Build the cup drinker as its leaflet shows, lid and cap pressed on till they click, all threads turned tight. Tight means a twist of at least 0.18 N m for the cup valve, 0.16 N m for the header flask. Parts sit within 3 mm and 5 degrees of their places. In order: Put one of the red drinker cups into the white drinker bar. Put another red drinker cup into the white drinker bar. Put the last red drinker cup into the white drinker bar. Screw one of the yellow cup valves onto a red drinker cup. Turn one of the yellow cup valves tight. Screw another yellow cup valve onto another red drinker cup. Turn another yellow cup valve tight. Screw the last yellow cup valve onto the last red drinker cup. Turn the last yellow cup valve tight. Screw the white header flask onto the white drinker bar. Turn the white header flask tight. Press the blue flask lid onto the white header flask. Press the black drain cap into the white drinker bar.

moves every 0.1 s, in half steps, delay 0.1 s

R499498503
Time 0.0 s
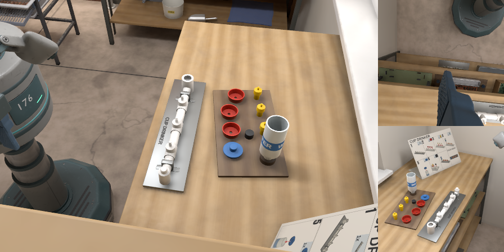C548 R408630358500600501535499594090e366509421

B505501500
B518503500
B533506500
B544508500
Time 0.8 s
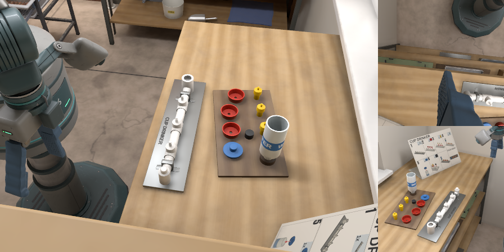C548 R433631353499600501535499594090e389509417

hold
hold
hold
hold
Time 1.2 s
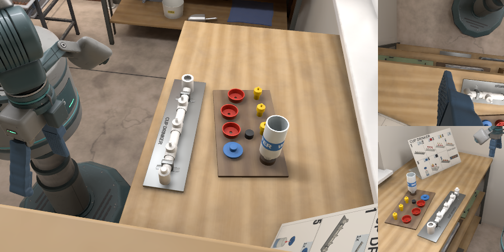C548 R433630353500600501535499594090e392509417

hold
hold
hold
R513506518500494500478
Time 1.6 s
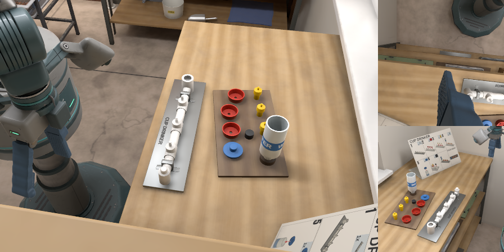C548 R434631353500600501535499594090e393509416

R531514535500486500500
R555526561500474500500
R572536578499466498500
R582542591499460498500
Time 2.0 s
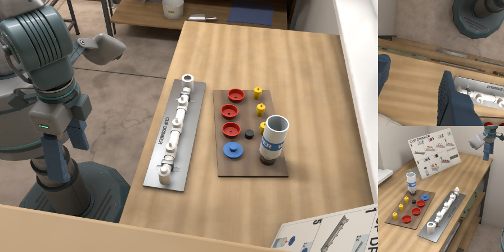C548 R443635362499600501522499598068e396510417

R586542594500458500500
R585544597502460499500
R587544596501460497500
R586544594501458497500
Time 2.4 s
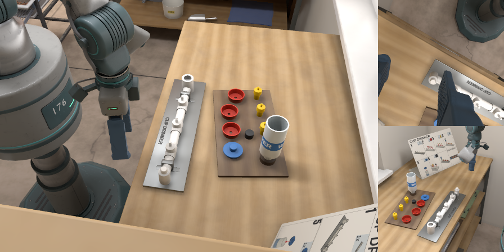C548 R464646384499600500488500599068e411513422

R586544594501458497500
R587544596502458499500
R587544596502458499500
R586544594502460496500
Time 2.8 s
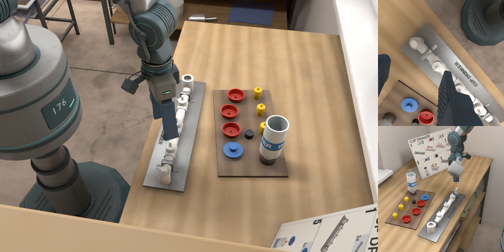C548 R481655401498600499462500592068e422518426

R586544594502460496500
R588546593501458497500
R588548593501458497500
R586550589502460499500
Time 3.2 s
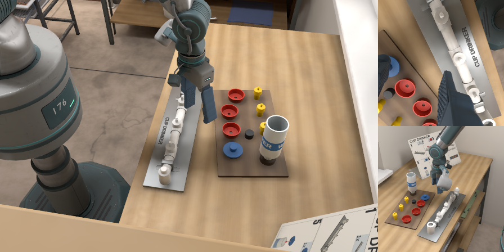C548 R499665421499600499436500576068e437527433

R582554587502462499500
R572560578502464496500
R561564567502470496500
R540556542501480497500
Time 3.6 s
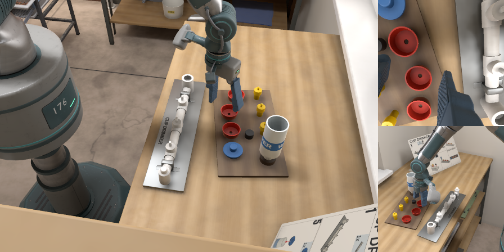C548 R516678438499600500417499556068e451541443

R521542520501490497500
R507520505
hold
R499498498
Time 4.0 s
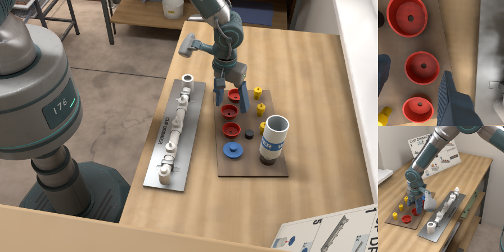C548 R521686443500600500414500550068e458550446

hold
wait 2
R496496498
R496494498
hold
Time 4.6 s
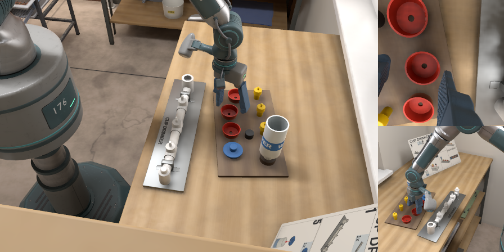C548 R521686443500600500414500550068e458550446

hold
hold
R495514496
R493528495
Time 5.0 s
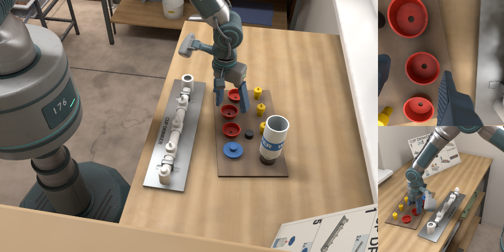C548 R521686443500600500414500550068e457550446

R497532495
R502524496
R502514496
hold
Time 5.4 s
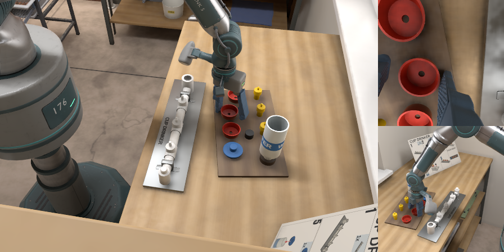C548 R521693442500600500414500550068e460555445

hold
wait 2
R497498499500500500460
R497498499500500500460
R497496499500500500460
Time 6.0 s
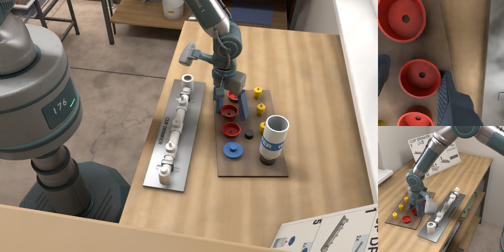C548 R521693442500600500414500551066e460555445

R497496499500500500460
R497498499500500500490
R497498499500500500490
R497494499500500500490
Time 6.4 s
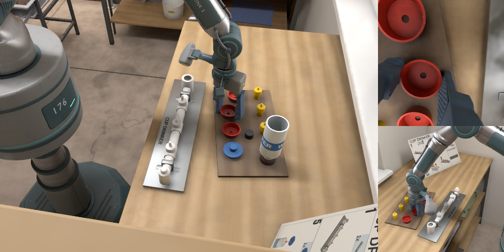C548 R521693442500600500414500551052e460555445

R497474499
R493452500500498500500
R469434502500494500500
R436428504500492500500
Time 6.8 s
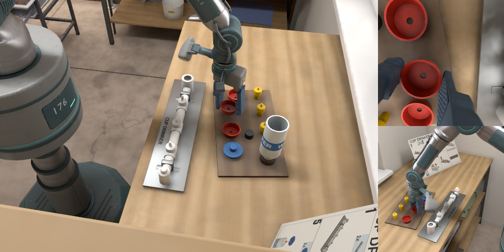C548 R519685442500600500413500549052e456548445

R404434506500488500500
R385444508501484502500
R382460507501484502500
R391474507499486503500
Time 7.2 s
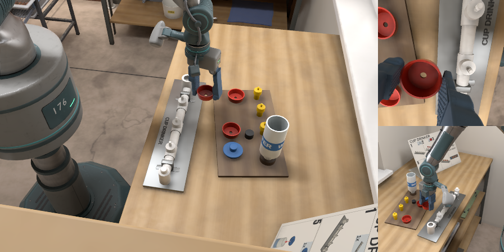C548 R496673444501600500408501539052e442530446

R421494506499490503500
R452510504501494502500
R478512501
hold
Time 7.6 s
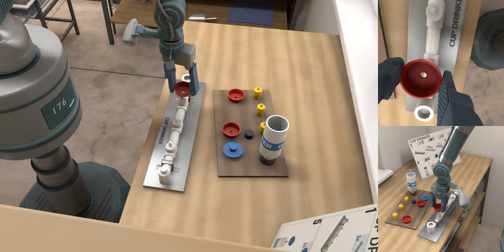C548 R485674445501600500406500534052e438526447

hold
hold
R499508498
R499518498
R497524499
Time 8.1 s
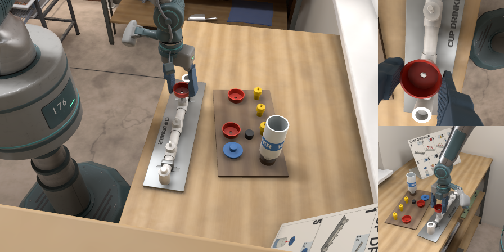C548 R485674445500600500406500535052e438527447

R497522499
R497520499
R498516501500500500500
hold
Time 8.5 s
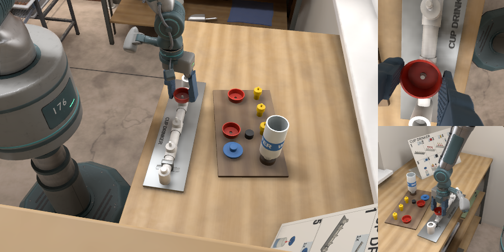C548 R485680445500600500406500535052e443531447

R497500499
hold
hold
R497498499500500500516
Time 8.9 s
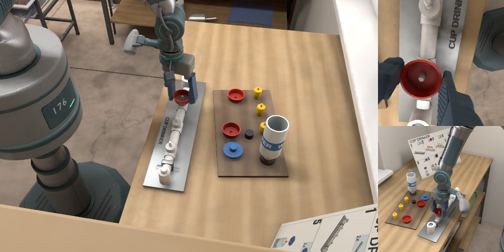C548 R485681445500600500406500535052e443531447

hold
hold
hold
hold
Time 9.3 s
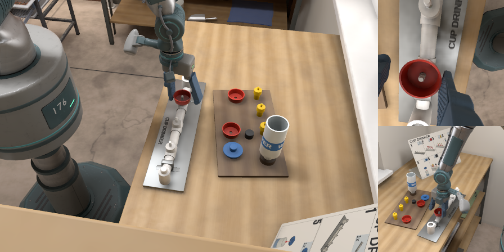C548 R485681445500600500406500535068e443531447

hold
R496480500
R494462501
R498446504500504500500
R509444504500510500500
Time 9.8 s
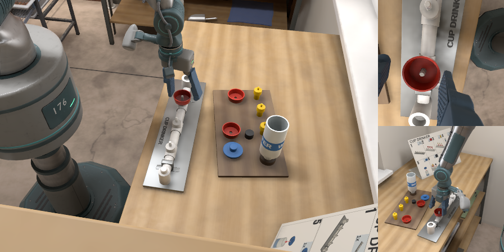C548 R484676445500600500406500535068e440529447

R535460512500522500500
R560486524500536500500
R586510534500542500500
R602524541500540500500
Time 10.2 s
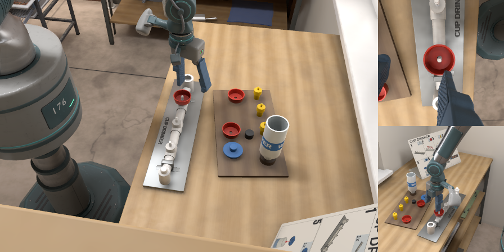C548 R497671450500600500417500556068e441529450

R607532542500532500500
R605534543501522497500
R595538538501512497500
R581540532501504497500
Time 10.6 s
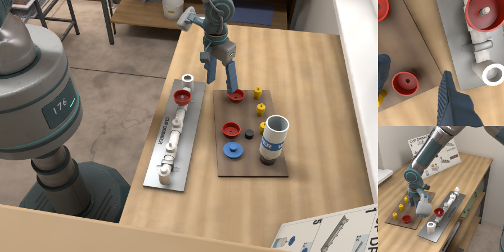C548 R517677458499600500429499570068e451541454

R556538521
R530530513501500497500
R512514505
hold
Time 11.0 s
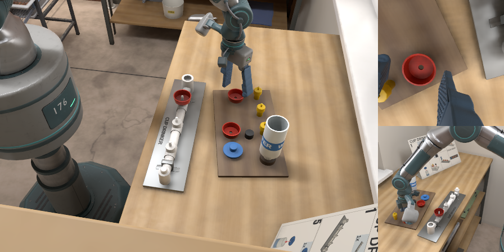C548 R528685462499600499430499571068e460555457

hold
hold
R500514496
R501530495
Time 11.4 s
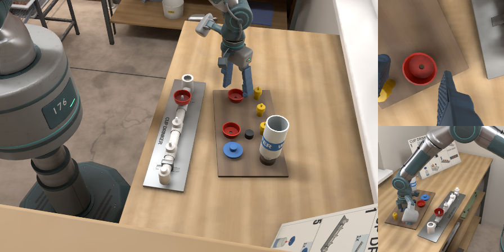C548 R528685462500600500430500571068e460555457

R503536494
R503528494501500497500
R501514495
R498502497
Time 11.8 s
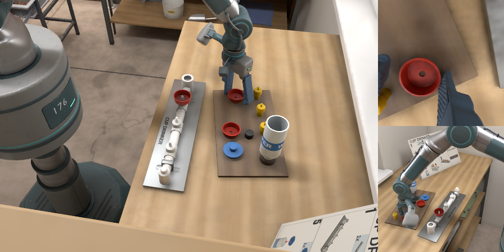C548 R529693461500600500430500571068e463560456

R497496499500500500500
hold
hold
R497498499500500500460
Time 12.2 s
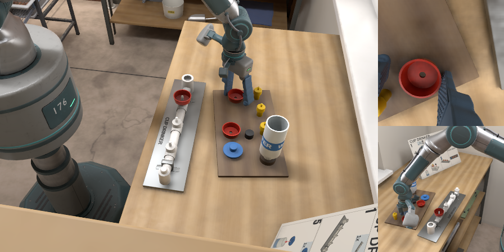C548 R529693461500600500430500571068e463560456

R497496499500500500460
R497496499500500500460
R497496499500500500460
R497494499500500500490
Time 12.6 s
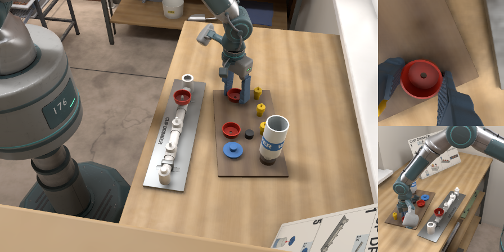C548 R529693461500600500430500571051e463560456

R497476499500500500490
R494454494499498498490
R474440478499490498500
R448438458500482500500
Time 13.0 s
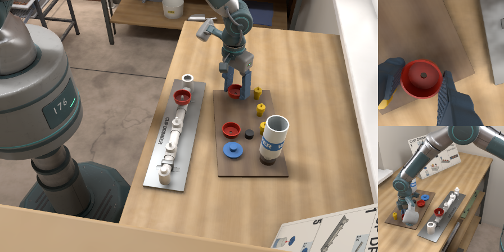C548 R528687460501600499429501570051e461557456

R426440439501474502500
R409446425501468502500
R399454420499466503500
R396462419499466503500
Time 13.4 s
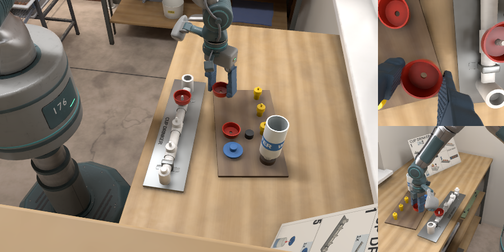C548 R509674445501600500414501551051e448536447

R398468418499464503500
R398474418499464503500
R404488421498468504500
R416504433497472502500
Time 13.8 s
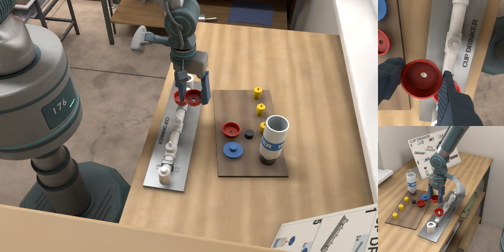C548 R490669430501600501404501529051e438527440

R445520456498482501500
R470526476499490503500
R488520491
hold
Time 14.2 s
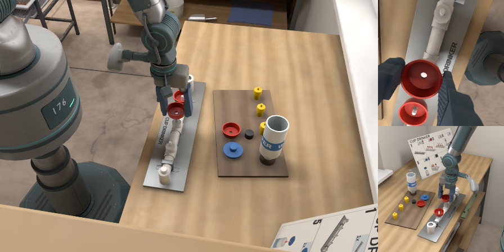C548 R480674422500600500402500518051e436526433

hold
hold
hold
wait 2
R498498501
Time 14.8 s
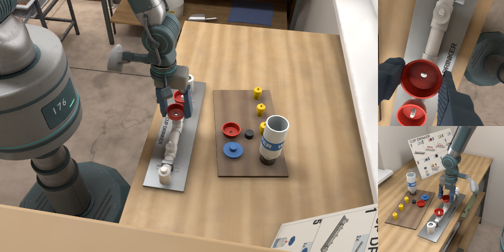C548 R480674422500600500402500518051e436526433

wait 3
R498508501
R498518501499500498500
R500524500
R498522501
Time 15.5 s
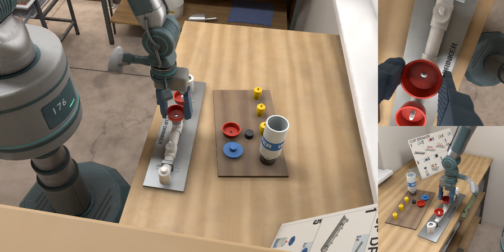C548 R481677422500600500402500518051e438529433

R498520501
R498514501
R497508499
hold
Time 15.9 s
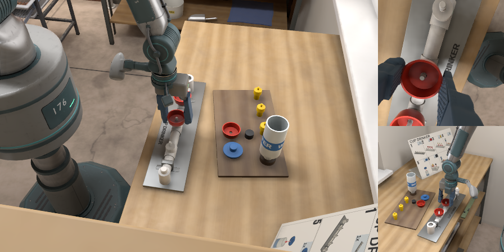C548 R481681422500600500402500518051e441531432

hold
R498498501500500500517
hold
hold
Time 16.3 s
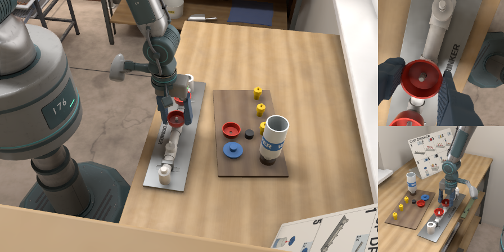C548 R481681422500600500402500518059e441531432

hold
hold
hold
R496482500
R493464500
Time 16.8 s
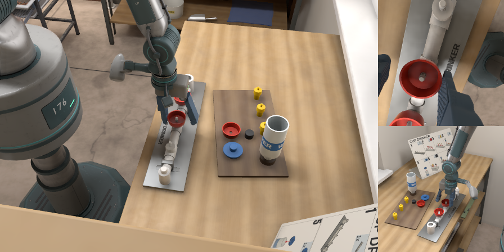C548 R480681422500600500402500518068e441531432

R497448499500498500500
R506444499500492500500
R531458494500480500500
R556482489500464500500
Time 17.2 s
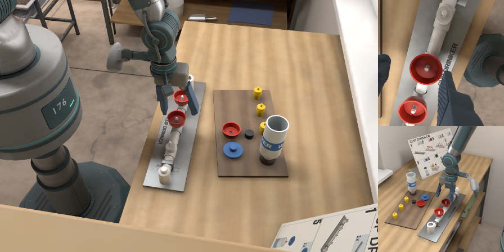C548 R483670421501600500401501510068e434525434

R583506485501448502500
R600524482500438500500
R605534479500436500500
R602538481499436498500
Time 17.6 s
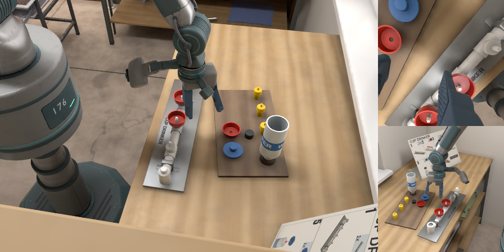C548 R503674417499600501405499468068e445536431

R588540484499444498500
R569542488498456497500
R545536490498472497500
R524528493498484497500
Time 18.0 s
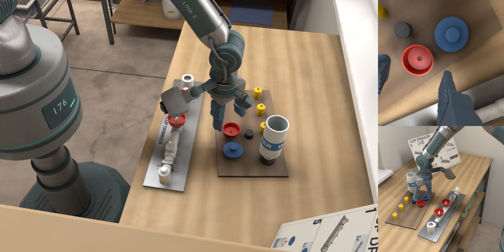C548 R518682415499600500421499439068e454547430

R508514498
hold
hold
hold
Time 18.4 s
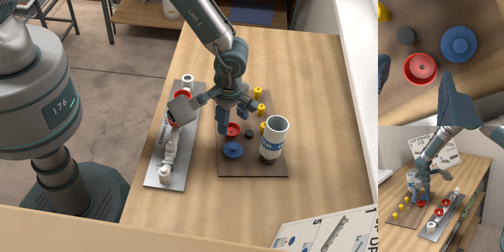C548 R520685414500600500423500436068e456552430

R500514500
R501528502
R503534505
R504528507502500499500
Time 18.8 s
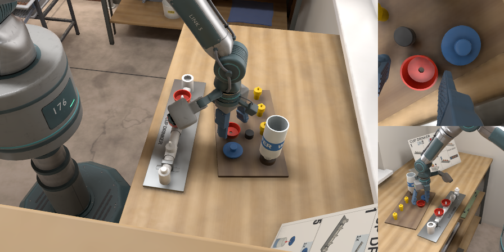C548 R521690415500600500423500436068e459555429

R502514503
R500502500500500500500
hold
hold
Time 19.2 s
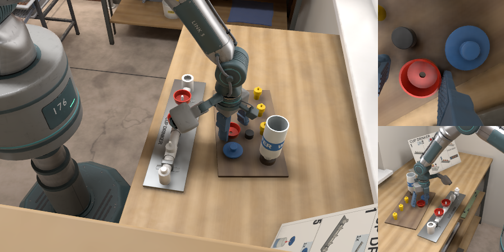C548 R522693415500600500423500436068e460557429

R497498499500500500460
R497498499500500500460
R497498499500500500460
hold
R497498499500500500460
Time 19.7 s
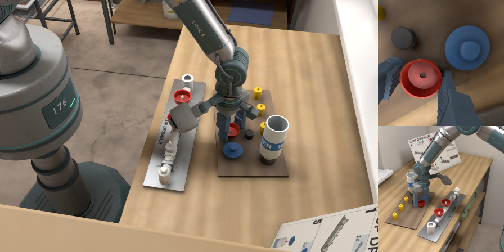C548 R522693415500600500423500436051e460557429

R498498501500500500490
R498494501500500500490
R497476499500500500490
R492456498
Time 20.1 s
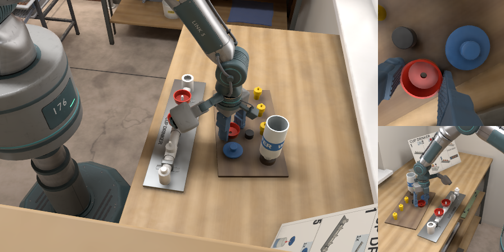C548 R522691415500600500423500436051e459556430

R472442488
R448438474
R420442461
R399450452
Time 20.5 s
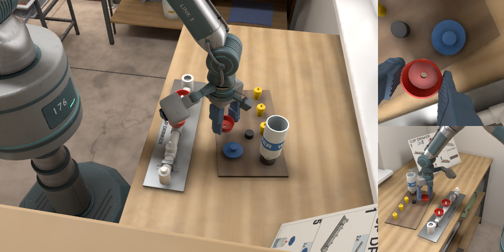C548 R511679410500600500423500436051e450543427

R389460446
R387468447
R392478449
R403486454
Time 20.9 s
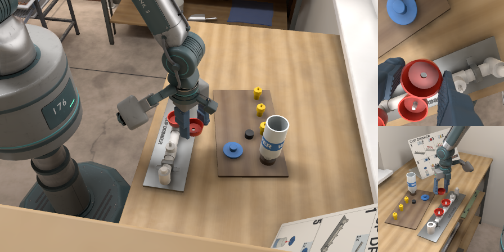C548 R488672399501600500423501436051e437531421

R429500469
R458512483
R482512492
hold
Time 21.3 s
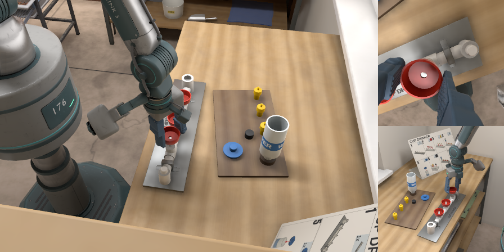C548 R478674394500600500423500436051e433529417

R498496501
hold
hold
hold
R499508503
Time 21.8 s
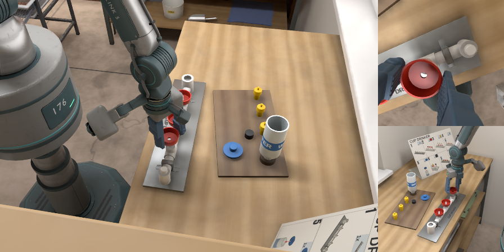C548 R478674394500600500423500436051e433529418

R499518503
R501524502
R498522501
R498520501499500498500
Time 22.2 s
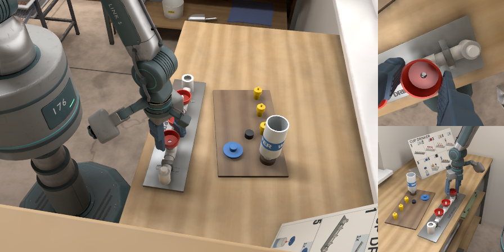C548 R478678394499600500423500436051e436532416

R498516501
hold
R498500501
hold
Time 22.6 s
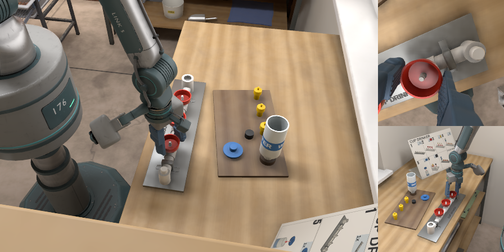C548 R478681394500600500423500436051e437533416

hold
R498498501500500500517
hold
hold
hold
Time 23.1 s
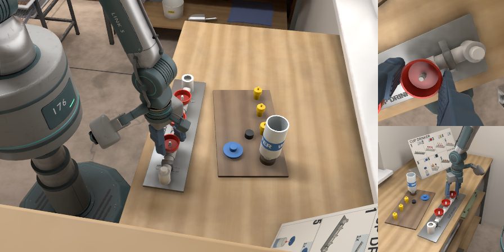C548 R478681394500600500423500436065e437533416

hold
hold
R497480499
R496462498
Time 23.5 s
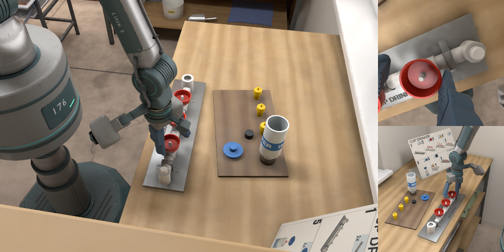C548 R478680394500600500423500436068e436532416

R501438497
R514424497
R545426495
R577438493
